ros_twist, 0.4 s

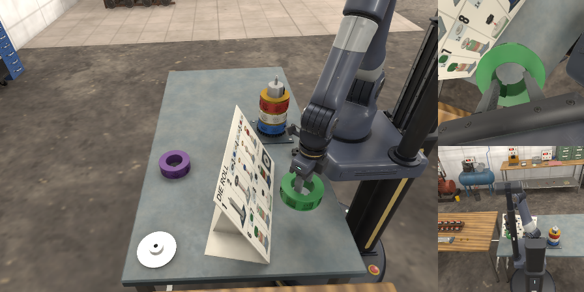R 260 229 188, 1 -1 -100, -71 -70 0, 45. Base. Camera 495 778 815, 0 -76 -65, -100 3 -4

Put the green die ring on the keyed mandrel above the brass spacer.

twist: {linear: {x: 0.081, y: -0.147, z: 0.069}, angular: {x: 0.07, y: 0.08, z: 0.68}}
gripper: {position: 0.066}
cmd_vel: {linear: {x: 0.000, y: 0.000}, angular: {z: 0.000}}
